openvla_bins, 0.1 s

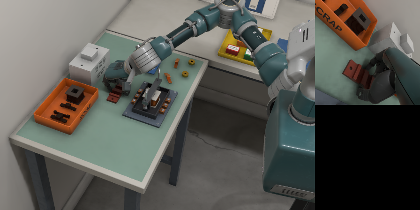R -136 -53 1398, 0 56 83, -92 -32 22, 31, tips 15 15 125, 15 79 126, 6 43 74, -10 40 66, -21 39 59. Base. Camera 977, 7 -70 -71

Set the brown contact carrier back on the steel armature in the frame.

128 128 128 128 128 128 67 128 133 128 127 123 128 128 128 128 128 128 128 128 128 128 128 128 128
